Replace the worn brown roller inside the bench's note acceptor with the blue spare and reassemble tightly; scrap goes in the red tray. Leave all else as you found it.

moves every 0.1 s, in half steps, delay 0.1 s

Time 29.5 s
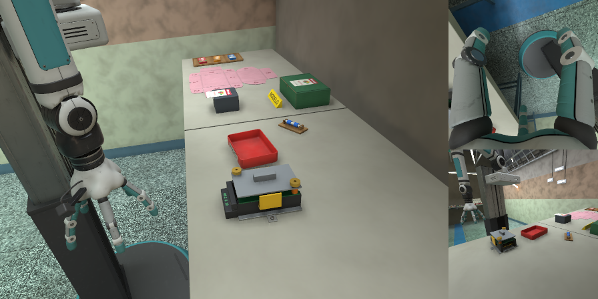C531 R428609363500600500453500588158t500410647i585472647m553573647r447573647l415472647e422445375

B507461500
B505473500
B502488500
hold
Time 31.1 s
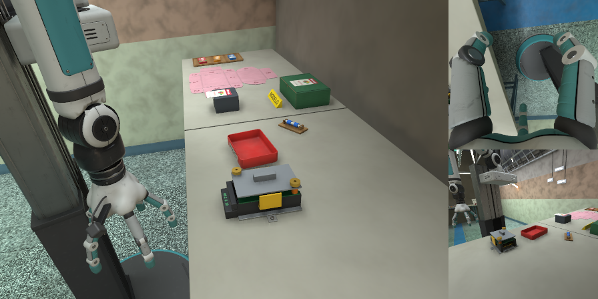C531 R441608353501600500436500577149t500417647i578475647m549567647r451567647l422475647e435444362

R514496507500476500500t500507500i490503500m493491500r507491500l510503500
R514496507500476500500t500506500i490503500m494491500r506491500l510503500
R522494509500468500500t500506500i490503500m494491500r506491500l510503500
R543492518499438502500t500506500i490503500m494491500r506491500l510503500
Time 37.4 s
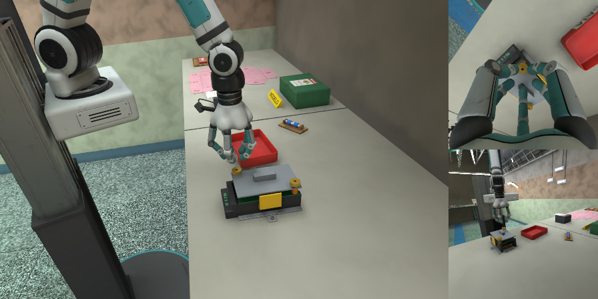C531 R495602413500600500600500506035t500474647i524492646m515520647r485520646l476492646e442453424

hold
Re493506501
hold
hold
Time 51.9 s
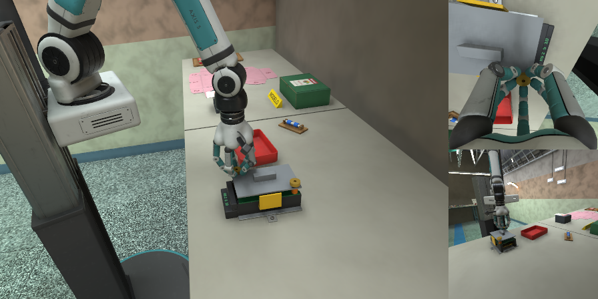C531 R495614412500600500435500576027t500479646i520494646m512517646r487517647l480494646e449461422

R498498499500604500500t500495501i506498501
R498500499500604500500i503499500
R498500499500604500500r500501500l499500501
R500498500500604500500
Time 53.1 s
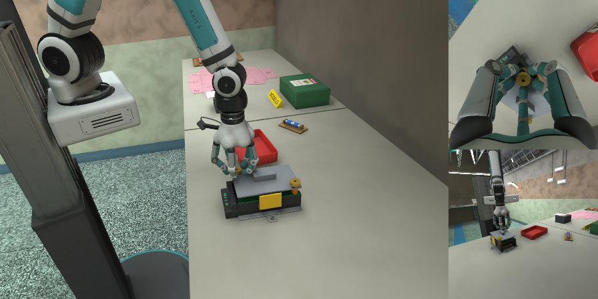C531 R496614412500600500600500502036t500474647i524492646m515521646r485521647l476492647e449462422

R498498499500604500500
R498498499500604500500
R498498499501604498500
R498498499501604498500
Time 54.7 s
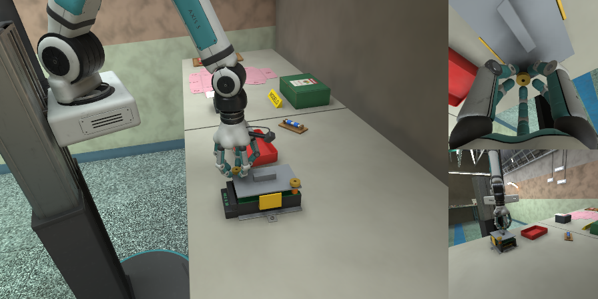C531 R495614412500600500400500493036t500474647i524492646m515521646r485521647l476492647e449461422

hold
hold
Rt500502500r501499500l502500500
Rt500505500i496501501m498497501r503496500l505502500
Rt500506500i493502501m496494501l505502500
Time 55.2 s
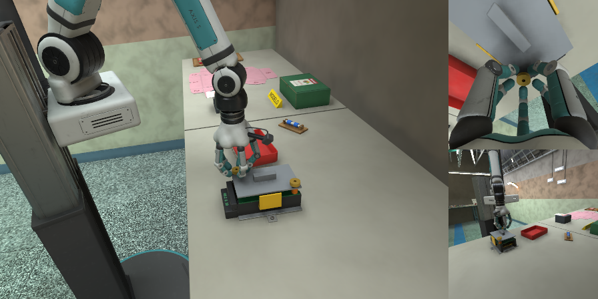C531 R496614412500600500400500499035t500475647i524492646m515521646r485520647l476492647e449461422

Rt500506500i491503500m494492500r503495500l505502500
Rt500506500i494502500m496495500r503495500l506502500
Ri495501499m498498499r503495500
Rt500504498i494502497m496495497r503496497l505501497
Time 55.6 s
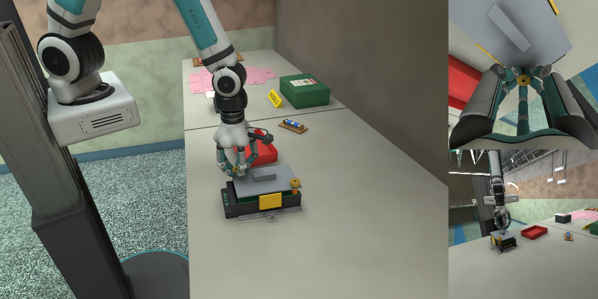C531 R496614412500600500400500499024t500481648i519494648m512516648r488517648l482494648e449461422

Rt500507496i489504494m493490494r507491494l509503494
R498500499500498500500t500507495i489504493m493490493r507491493l509503494
R498498499500464500500i489504494m493490494l510503495
R498498499500422500500t500507496i489504494m493490494l510503495
R498498499500400500500t500508496r508491494
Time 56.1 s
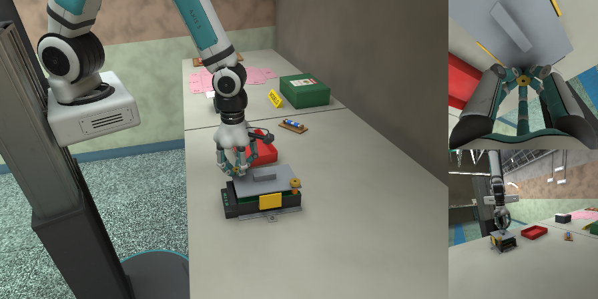C531 R496614412500600500401500488022t500482647i517494647m510515647r488516647l483494646e449462422

R498498499500396500500t500509495i488504493m493488493r509490493l512504493
R498498499501394498500t500510495i486505492m492487492r510489492l513505492
R498498499501394498500t500511494i485505491m492486491r510488491l514505491
R498496499500394500500l514505492
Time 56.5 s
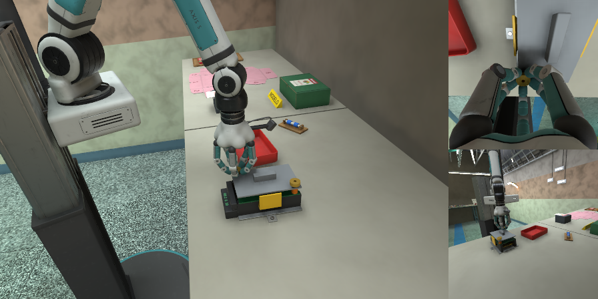C531 R496614412500600500437500423021t500482646i517494647m510515647r488515646l483494646e449462422

R498496499500394500500
R498498499500394500500i486506492m492487492r510489492
R498496499500394500500
R498496499500394500500
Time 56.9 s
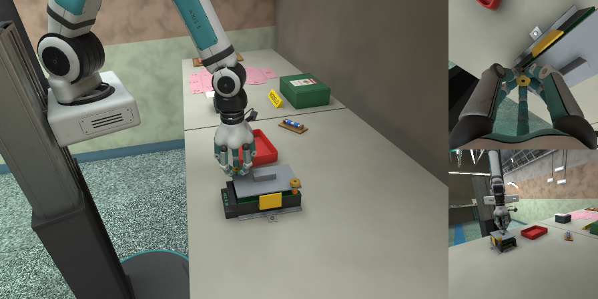C531 R495614412500600500521500402021t500482646i517494646m511515647r488515646l483494646e449461422

R498498499500394500500
R498496499500394500500
R498496499500396500500
R498498499500396500500
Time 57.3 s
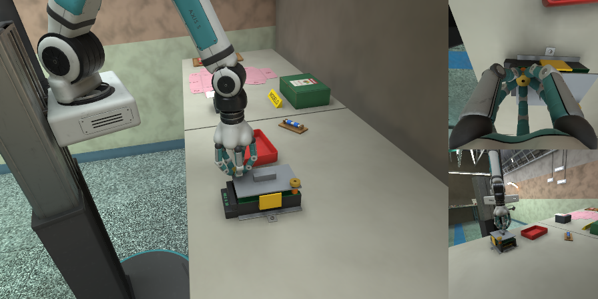C531 R495614412500600500584500446021t500482646i517494647m511515647r489515646l483495646e449461422

R500496500500394500500
R500496500500394500500
R500498500500394500500
R500496500500394500500
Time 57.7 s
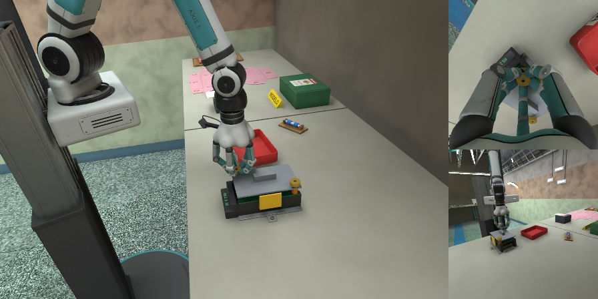C531 R495614412500600500598500522021t500482646i517494647m511515647r489515646l483494646e449462422

R500496500500394500500
R500498500500394500500i486507492
R500496500501394498500
R500496500501394498500
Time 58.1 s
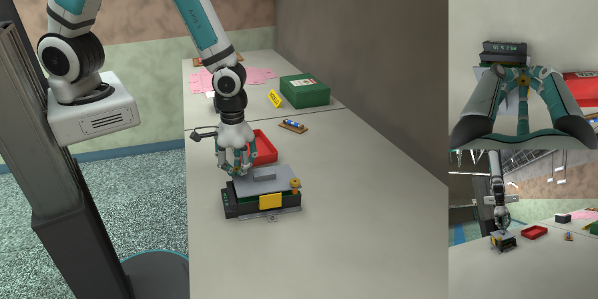C531 R495614412500600500552500585021t500482646i517494647m511515647r489515646l483494646e449461422

R500498500498394499500
R500496500498394499500
R500496500500394500500
R500498500500394500500
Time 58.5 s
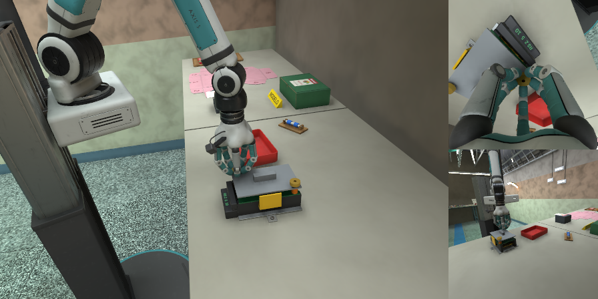C531 R495614412500600500486500599021t500482646i517494647m511515647r489515646l483495646e449461422

R498496499500396500500
R498496499500396500500
R498498499500414500500
R497498501501454498500
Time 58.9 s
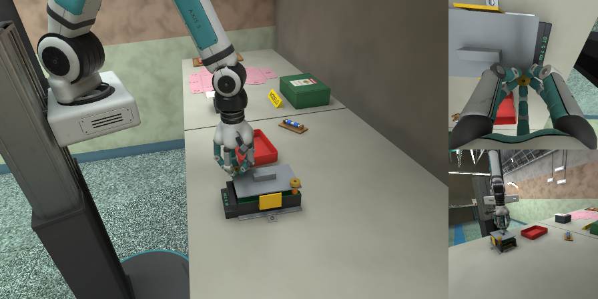C531 R496614412500600500420500560021t500482646i517494647m511515647r489516646l483495646e449461422

Rt500509495i488507492m493488493r509490493l511503494
R498498499500500500500t500508496i489506493m494489494r508491494l509502495
Rt500507497i490506494r507492495l509502496
Rm495490494
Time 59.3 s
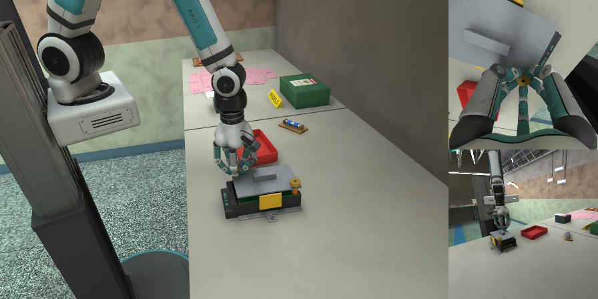C531 R496614412500600500409500542021t500482646i517494646m511515647r489516646l483495646e449461422

Rt500504498i494503497m497494497r504495497l505501498
R498498499500504500500t500501500i499500500m500499500r500499500l501500500
R498498499500508500500t500500499i501500500m500501500r500501500l499500500
R498498499500512500500t500499500
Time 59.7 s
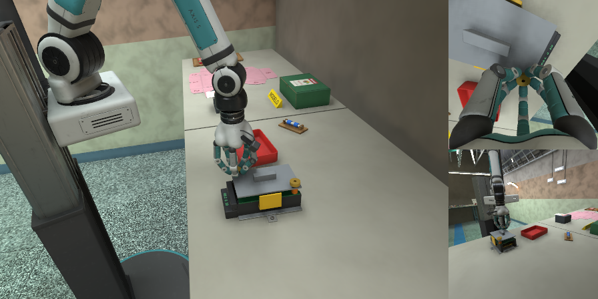C531 R496614412500600500410500544023t500481647i518494647m511516647r488517647l482494647e449461422

R497498501500532500500t500499499i501500499m500501499r500501499l499500499
R497498501500568500500m500501499r499501499l499499499
R498498499500594500500t500496499i504499499m503504499r497503499l496498499
R498500499500602500500t500495501i506499500m504505500r497503501l495497500
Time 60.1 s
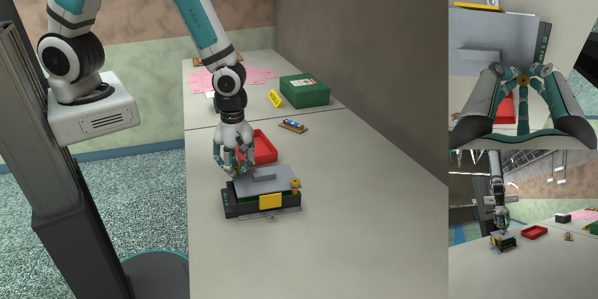C531 R495614412500600500432500573026t500480646i520493646m512517647r488518646l480494646e449461422

R498500499500604500500i505499500
R500498500500604500500t500497501m501502501r499501501l498499501
R500498500500604500500
R497498501500604500500
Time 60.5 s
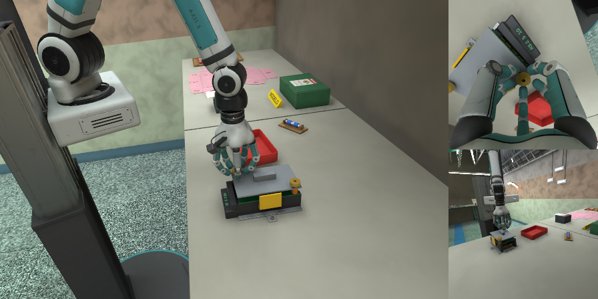C531 R496614412500600500503500600035t500475647i524492646m515521647r485521647l476492646e449461422

R497498501500604500500
R498498499500604500500
R498498499500604500500
R498500499500604500500
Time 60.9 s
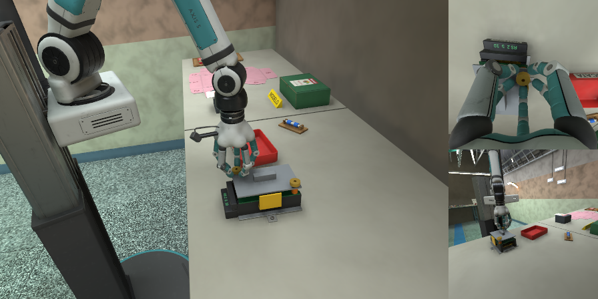C531 R495614412500600500573500569035t500474647i525492646m515521647r485521647l476492647e449461422

R498500499500602500500
R498498499500602500500
R498498499500604500500
R498498499500604500500
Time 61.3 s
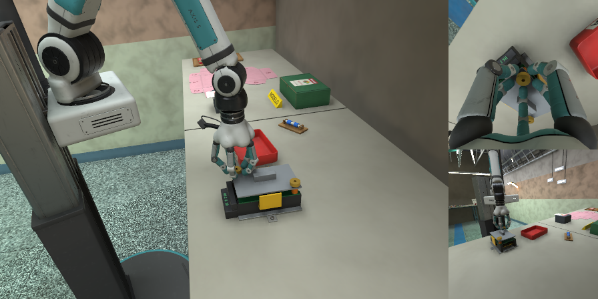C531 R496614412500600500600500498035t500474647i525492646m515521647r485521647l476492647e449461422

R498498499500604500500
R500498500500604500500
R498500499500604500500
R497500501498604499500
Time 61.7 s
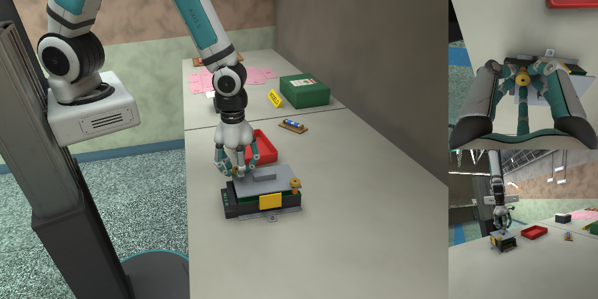C531 R496614412500600500562500422035t500474647i525492646m515521647r485521647l476492647e449461422

R497498501498604499500
R498498499501604498500
R498498499501604498500
R498498499500604500500
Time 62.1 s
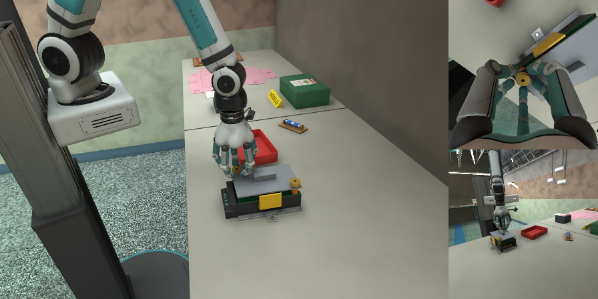C531 R496614412500600500499500400035t500474647i525492646m515521647r485521647l476492647e449461422

R498498499500602500500
R498500499500602500500
R497500501500604500500
R499498502500604500500
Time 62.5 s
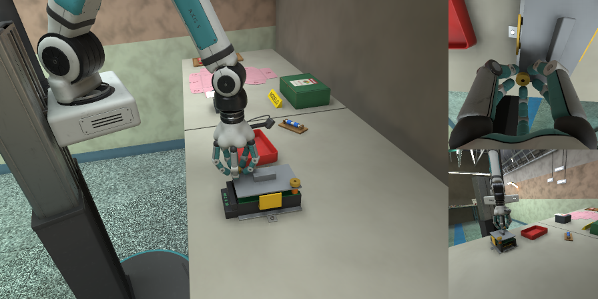C531 R495614412500600500422500437035t500474647i525492646m515521647r485521647l476492647e449461422

R500498500500604500500
R498498499500596500500
R498498499500560500500
R498498499500522500500
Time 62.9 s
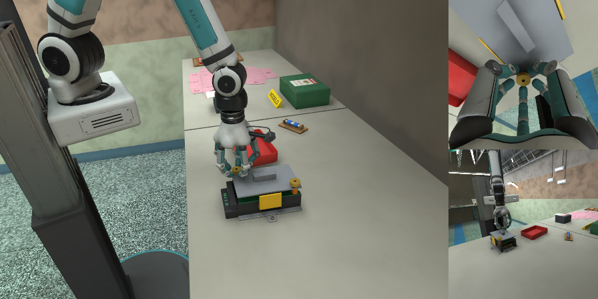C531 R496614412500600500400500496035t500474647i525492646m515521647r485521647l476492647e449461422

hold
hold
Rt500503500i499500501m498497500r501498500l502501500
Rt500506500i496501501m497495500r503495500l505502500
Ri492502500m496495499
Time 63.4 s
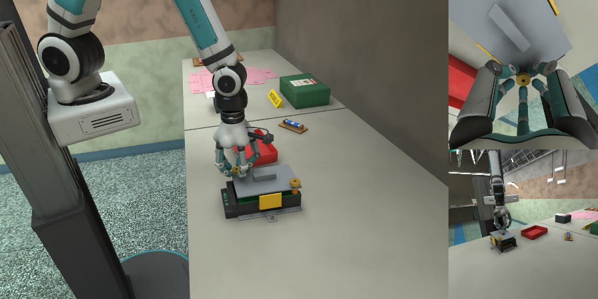C531 R496614412499600500400499498033t500476647i524492647m514520647r485520647l477492647e449461422

Rt500506500i494502500m496494500r504495500l505502500
Rt500505500i494502500m497495500r504495500l505502500
Rt500502498i497501498m498497498r502497498l503501498
Rt500506496i491503495m495493494r505493495l509503495
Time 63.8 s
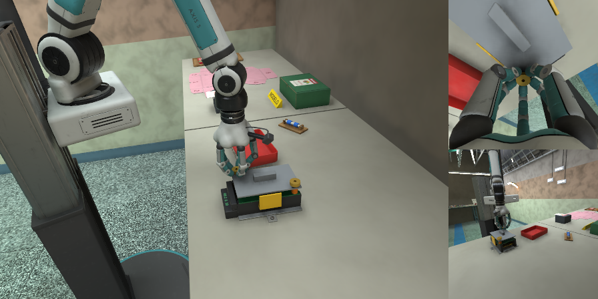C531 R496614412499600500400500498023t500481648i519494648m512516648r488516648l481494648e449461422

Rt500510494i486504491m491488491r509488491l514504491
R498498499501494498500t500511494i485505491m490488491r509488491l515505491
R498498499501456498500t500510495i486504492l514505492
R498496499498416499500
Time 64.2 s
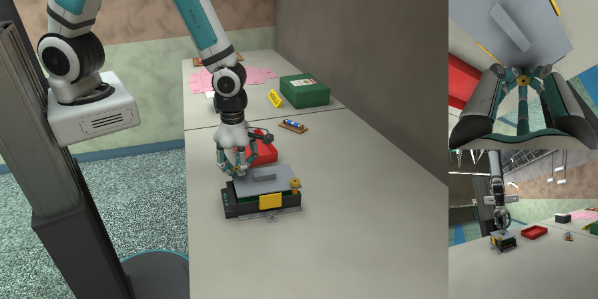C531 R495614412500600500401500484020t500482646i517495646m511515646r489514646l482494646e449461422

R498496499498398499500m491488492
R498496499500396500500
R498496499500394500500
R498496499500394500500
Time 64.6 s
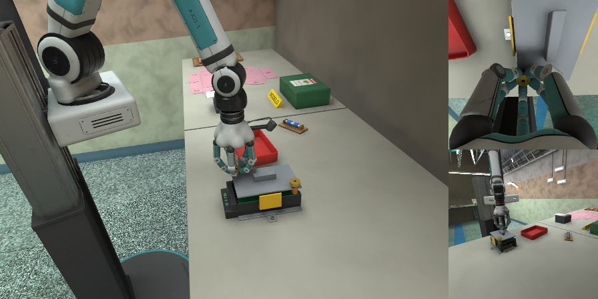C531 R495614412500600500433500426020t500482646i517495646m511515646r489514646l482494646e449461422

R498496499500394500500
R498496499500394500500
R498496499500394500500
R498496499500394500500i486502492r510490492l514506492
